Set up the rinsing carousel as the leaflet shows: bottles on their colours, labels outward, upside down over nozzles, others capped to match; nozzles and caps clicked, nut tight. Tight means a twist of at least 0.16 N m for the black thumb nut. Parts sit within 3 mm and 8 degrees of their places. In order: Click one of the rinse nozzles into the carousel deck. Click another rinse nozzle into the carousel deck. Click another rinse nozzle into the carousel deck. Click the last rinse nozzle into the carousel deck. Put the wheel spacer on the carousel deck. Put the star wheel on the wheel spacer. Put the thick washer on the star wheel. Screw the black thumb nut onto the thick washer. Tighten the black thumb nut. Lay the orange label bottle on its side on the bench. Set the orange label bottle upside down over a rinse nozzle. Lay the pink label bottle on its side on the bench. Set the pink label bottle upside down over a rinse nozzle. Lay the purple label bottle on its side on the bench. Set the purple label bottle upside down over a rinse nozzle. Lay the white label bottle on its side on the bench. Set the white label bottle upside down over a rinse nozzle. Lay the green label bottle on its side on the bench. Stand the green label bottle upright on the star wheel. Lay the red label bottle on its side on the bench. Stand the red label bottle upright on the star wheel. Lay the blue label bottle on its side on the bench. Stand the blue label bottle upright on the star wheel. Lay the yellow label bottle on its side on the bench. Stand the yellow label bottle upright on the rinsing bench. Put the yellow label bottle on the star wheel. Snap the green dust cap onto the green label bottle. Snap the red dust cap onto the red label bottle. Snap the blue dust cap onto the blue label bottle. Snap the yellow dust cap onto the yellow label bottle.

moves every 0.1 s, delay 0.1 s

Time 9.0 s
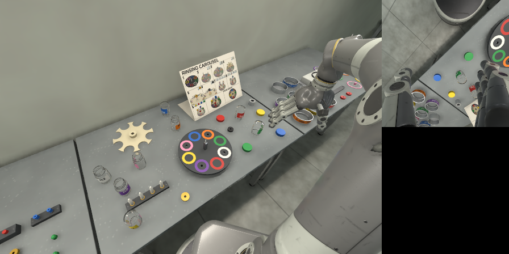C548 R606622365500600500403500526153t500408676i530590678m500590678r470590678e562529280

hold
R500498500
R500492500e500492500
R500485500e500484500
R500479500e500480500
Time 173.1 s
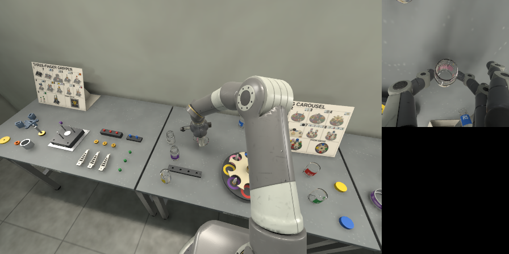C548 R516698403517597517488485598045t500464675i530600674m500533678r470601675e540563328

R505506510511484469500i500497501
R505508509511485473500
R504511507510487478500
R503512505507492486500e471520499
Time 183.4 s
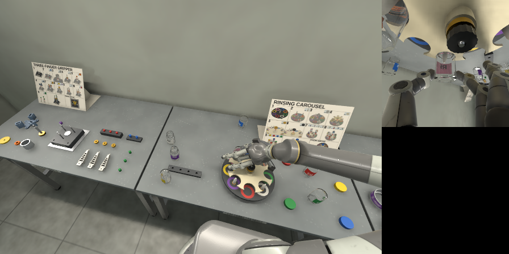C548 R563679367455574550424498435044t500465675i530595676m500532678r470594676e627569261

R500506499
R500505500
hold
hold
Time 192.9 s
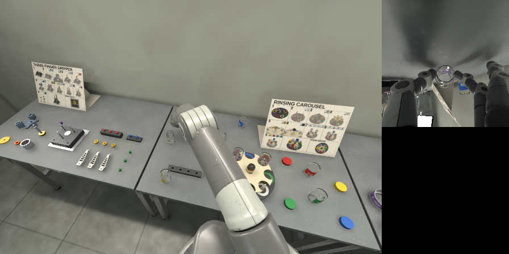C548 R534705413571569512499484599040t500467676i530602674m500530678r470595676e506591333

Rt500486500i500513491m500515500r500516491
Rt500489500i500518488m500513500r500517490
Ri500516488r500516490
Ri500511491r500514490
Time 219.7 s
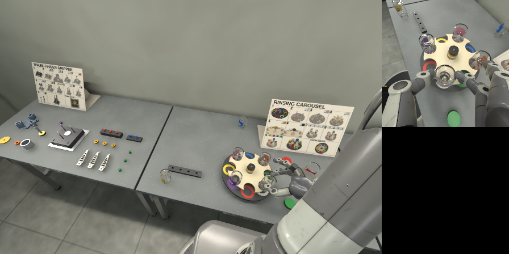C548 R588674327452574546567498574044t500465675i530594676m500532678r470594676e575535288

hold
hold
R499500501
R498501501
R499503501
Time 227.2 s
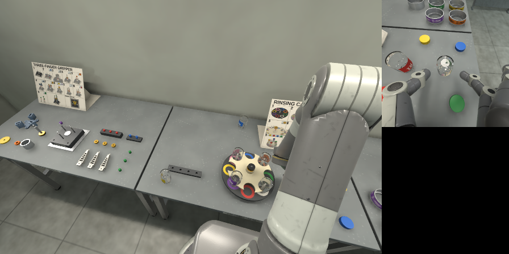C548 R637686321568571481476498403070t500452675i530625656m500545678r470624657e566545308

R518531496t500505500m500495500
R517525497t500505500m500495500
R511516497t500505500m500495500
R507508498t500505500m500495500
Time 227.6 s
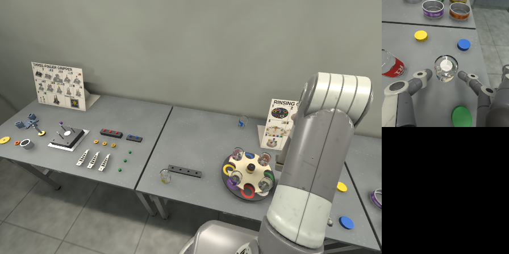C548 R644698319568571481476497403060t500457676i530625656m500540678r470624657e572555317

Rt500505500m500495500
Rt500504500m500495500
R500500500t500505500m500495500
R500498500500501501500t500502500i500500501
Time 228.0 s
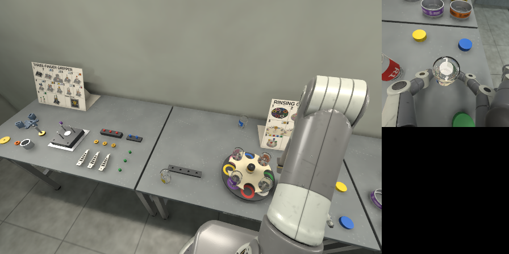C548 R646700319568571481476498403050t500462676i530625656m500535678r470624657e573557318

R497488503501505502500t500507499i500496504m500488497r500496504
R493478507502509504500t500512497i500493506m500480494r500493506
R487472512503513507500t500514496i500493506m500477493r500493506
R481470517505516508500t500516496i500492506m500477493r500492506
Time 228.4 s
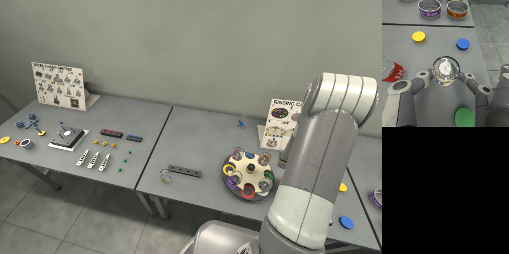C548 R645695320565573478469498405046t500463676i530622659m500533678r470622660e572552314

R477469521506519508500i500492506r500492506
R473467523508521509500i500492506r500492506
R469465525510523510500i500492505r500492505
R467464527511525509500i500492505r500492505
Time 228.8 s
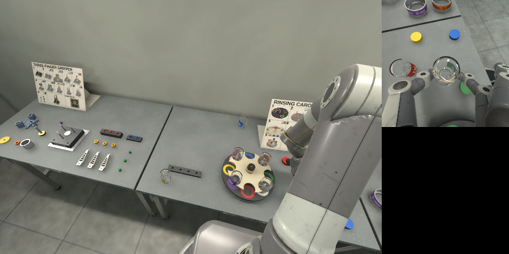C548 R634682328548582470444502417045t500464675i530613666m500533678r470612667e572543302

R466465529512526508500i500492505r500492505
R464468530513527508500i500492505r500492504
R463472530515529507500i500492504r500494503
R461477531516531506500
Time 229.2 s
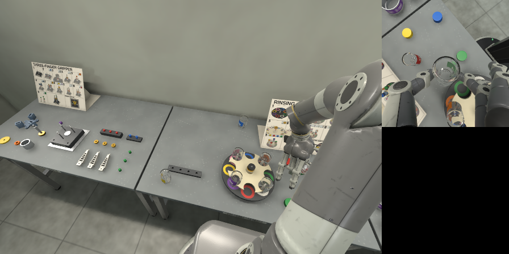C548 R619667341526592472417507445045t500464675i530603672m500533678r470603673e569537294

R458484532516533505500r500495502
R457490533517534504500i500496502
R456495533518534503500
R456498532518533501500
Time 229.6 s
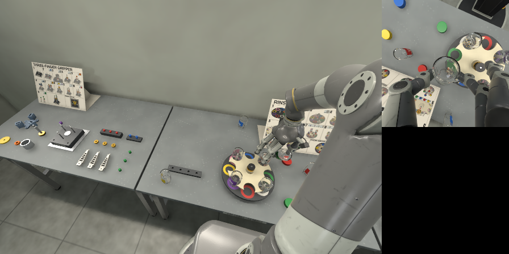C548 R601660355510599488401510494045t500464675i530597675m500533678r470597675e565533289

R459500530516530499500
R463501527515527498500
R467502524514525498500
R468504522512522497500
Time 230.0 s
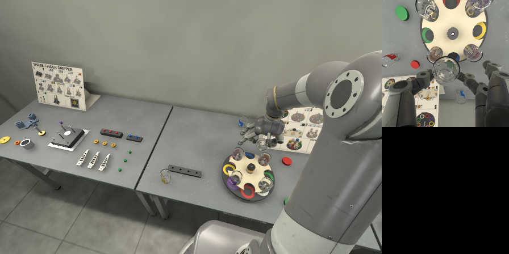C548 R583659369511599508409507542045t500464675i530595677m500533678r470595676e557531287

R470506521511521496500
R471510521511520496500
R472514520510519495500
R472518520510518495500
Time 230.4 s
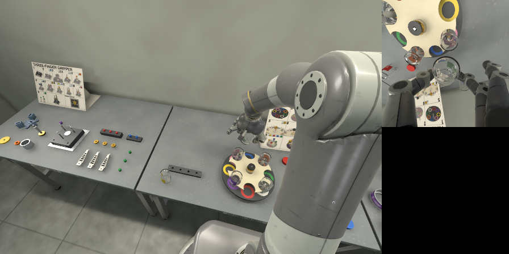C548 R570662379521596519428502570045t500464675i530595677m500533678r470595676e548532291

R472521520510518494500
R472524520509518493500
R471528521509518492500
R470532522509518491500e448536530
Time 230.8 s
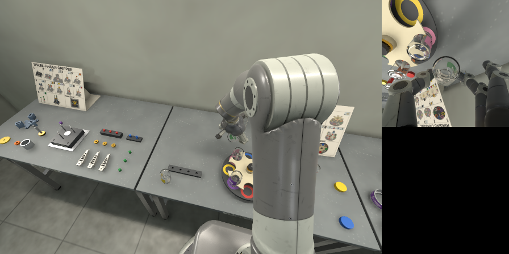C548 R559671388535591524451496587045t500464675i530594677m500533678r470595676e532539302

R467536524510519490500e453544533
R467538525509519489500e458552535
R468537524508518488500e465557534
R471535522507516489500e473558531
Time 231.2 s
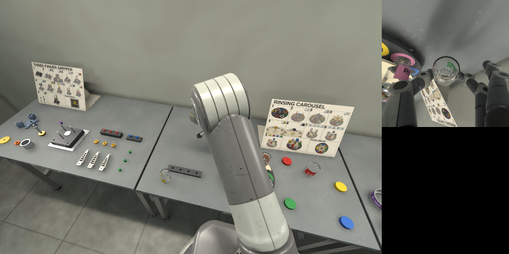C548 R545686398554581521478490597045t500464675i530594677m500533678r470595676e512558317

R475534519505514490500e475560526
R481532515503511492500
R489524508502505496500
R496515502501501499500
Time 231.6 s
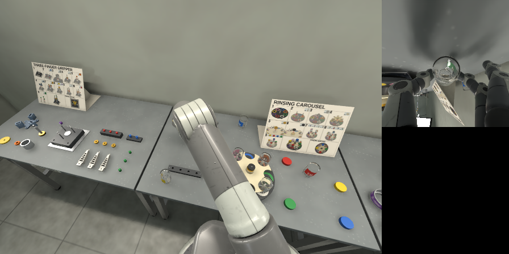C548 R535701407570570512498485599045t500464675i530594677m500533678r470595676e502584328

hold
hold
hold
hold
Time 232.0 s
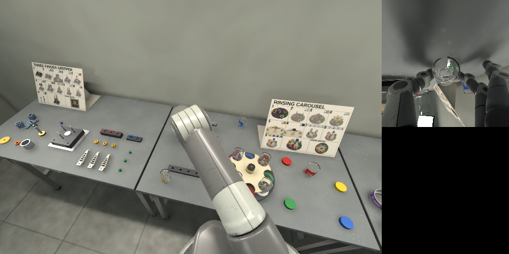C548 R534705407571570512499484599045t500464675i530594677m500533678r470595676e500588329

Rt500509498m500486497
Rt500502500m500497500
Rt500499500m500501500
Rt500497500m500502500
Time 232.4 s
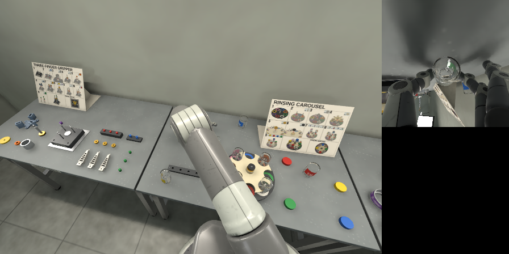C548 R534705407571570512499484599047t500464676i530594677m500534678r470595676e500588329

Rt500496500m500503500
Rt500493500i500506497m500506500r500505497
Rt500491500i500517491m500510499r500516491
Rt500493500i500519489m500508499r500520488
Ri500516490m500505500r500519488
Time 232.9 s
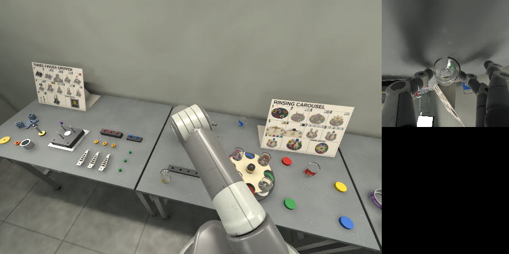C548 R534705407571570512499484599059t500458676i530600674m500540678r470600673e500588329

Ri500513490r500512491
R502500500500499504500i500512491r500509493
R505499500501498514500r500507495
R509496500501497523500i500505496r500504497
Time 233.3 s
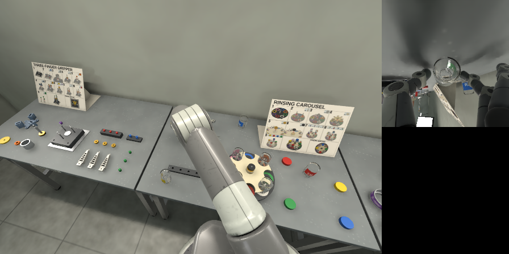C548 R534705407569571513499484599068t500454676i530619662m500545678r470619661e502587329

R511495499500497527500i500502498r500502498
R510496500500497527500
R508497500500496527500
R508497500500496526500r500501499
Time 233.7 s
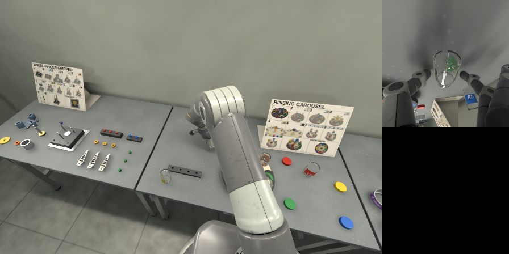C548 R537704407539591516500483599068t500454676i530624658m500545678r470623658e523570330

R509497500500497523500
R509498500500498522500e559495497
R508499501500497522500e556500496
R508500500500497522500e559506496
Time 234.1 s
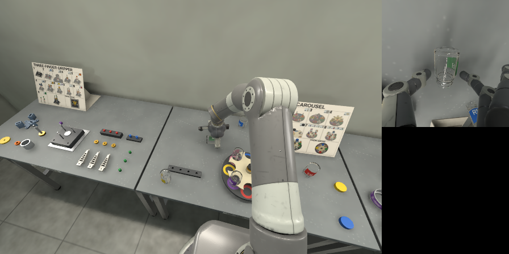C548 R540704407505598517501483599068t500454676i530624657m500545678r470624657e549564329

R509501500501497522500e562513495
R509502501501497523500e563519494
R508502501500497524500
R509502501500497526500
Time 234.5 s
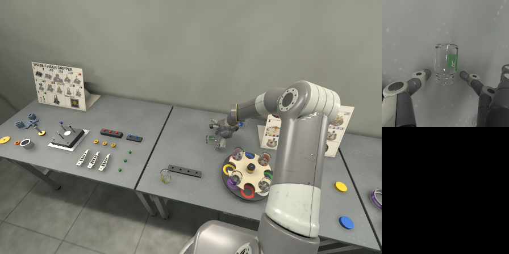C548 R542704407474595517501482598068t500454676i530624657m500545678r470624657e573568327

R511503501500496529500e571553488
R511503501500496530500e560559488
R508503501500497525500
R505502500500499517500
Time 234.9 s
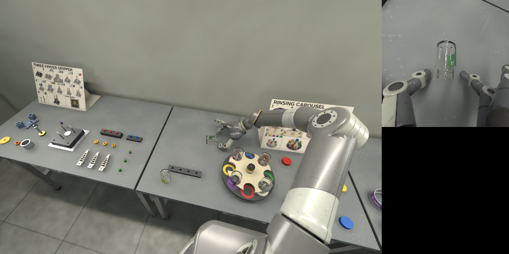C548 R545705407438578514502484599068t500454676i530624657m500545678r470624657e601588322

R503501500500500510500
hold
R500501500500500502500
hold
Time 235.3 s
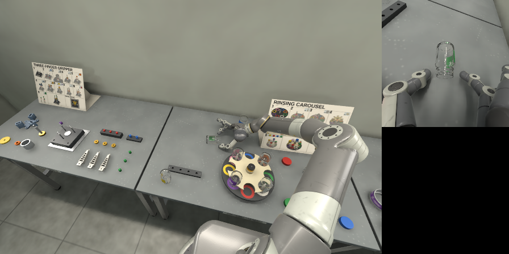C548 R547705407426566513504484599068t500454676i530624657m500545678r470624657e608599321

hold
hold
Rt500502500m500497500
Rt500505500m500495500
Rm500495500
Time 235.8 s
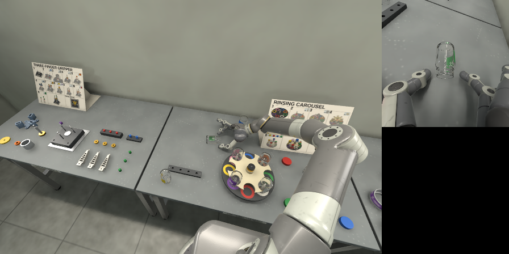C548 R547705407426566513504484599067t500454676i530624657m500544678r470624657e608600320

Rt500505500m500495500
Rt500505500m500495500
Rt500505500m500495500
Rt500505500m500494500
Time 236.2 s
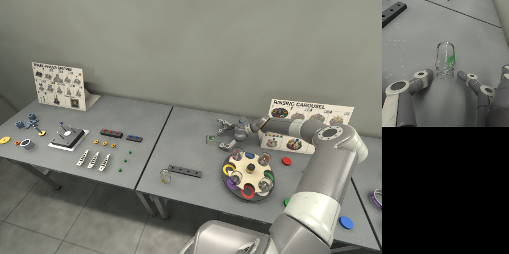C548 R547705407426566513504484599056t500460676i530624657m500538678r470624657e608600320

Rt500505500m500494500
Rt500505500m500494500
Rt500505500m500494500
Rt500505500m500494500
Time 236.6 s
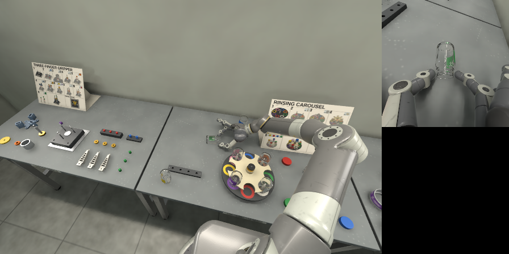C548 R547705407426566513504484599044t500465676i530624657m500531678r470624657e608599320

Rt500505500m500494500
Rt500501500m500499500
Rt500506498i500498502m500489496r500498502
Rt500514496i500493506m500477492r500496504
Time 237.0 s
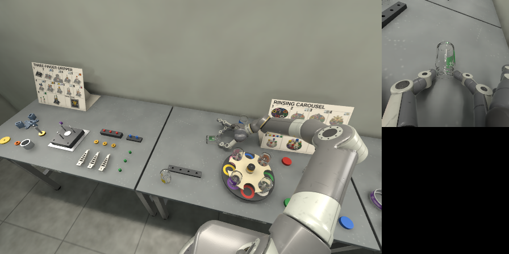C548 R547705407426566513504484599038t500467676i530624657m500529679r470624657e608599320

Rt500521493m500467486r500493506
R500499500i500492506m500469487r500492506
R499487500500502498500t500522493i500492506m500469487r500492506
R498470499500504497500i500492506r500492506
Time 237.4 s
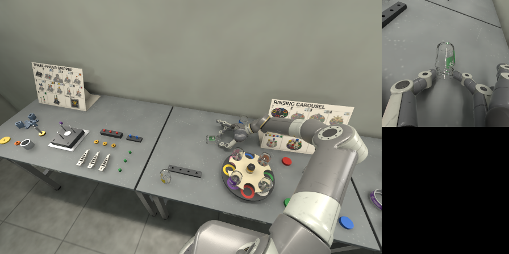C548 R547705407426566514504484599035t500469675i530617664m500526678r470617663e608599320

R498455498501504496500i500492505r500492505
R499446499500503497500t500521493i500492505m500468487r500492505
R500441500500502498500i500492505r500492505
R500441500500501498500i500492505r500492505
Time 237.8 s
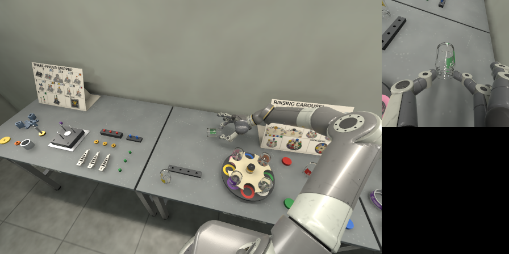C548 R546684407431570518509483598034t500469675i530607670m500526678r470608669e606582315

R503443495499503495500i500492505r500492505
R507445489499507492500i500494503r500491504
R513456480498512488500e477446462
R519472474497515484500e474451460
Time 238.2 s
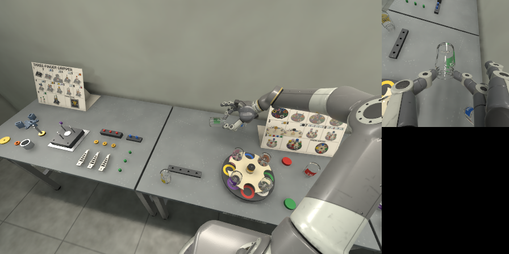C548 R549659404440576524516482597034t500469675i530598675m500526678r470598675e598560304

R522484469494518481500i500498501r500498501e467455462
R524490466492520479500e458459467
R526495463489522478500e448464476
R529498461486524477500e444473485
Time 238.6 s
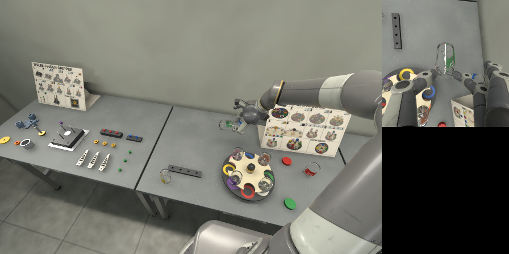C548 R560653390473592529539483590034t500469675i530596676m500526678r470595676e583539288

R530499462483526478500
R531499463481526479500
R533499463479526481500
R534500463477527483500
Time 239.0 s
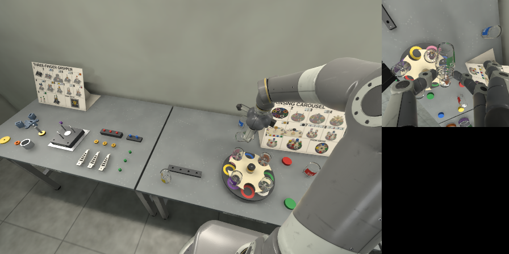C548 R574652372510599507568488573034t500469675i530596676m500526678r470594676e564530284

R534502463474527485500
R533504464473527488500
R532507465473527490500
R532512467474526493500
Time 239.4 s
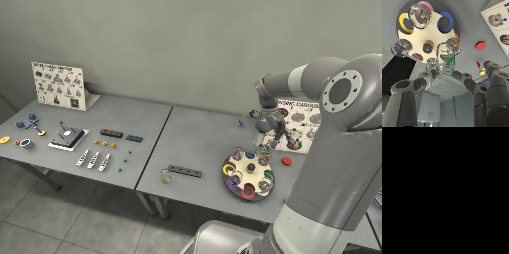C548 R589653354522590464591494542034t500469675i530596676m500526678r470594676e563536294

R524523476479521496500
R514533486485514498500e519535536
R506533493490507499500e515528527
R502526498496503499500
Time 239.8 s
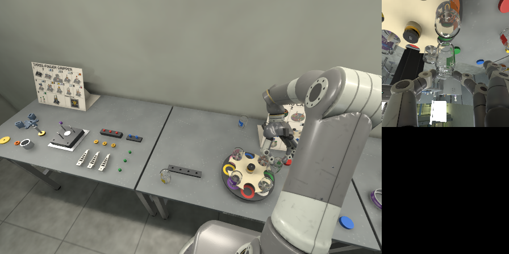C548 R597663344512576436599498516034t500469675i530596676m500526678r470594676e571549310

R500516500
R499508500500500500500
hold
hold
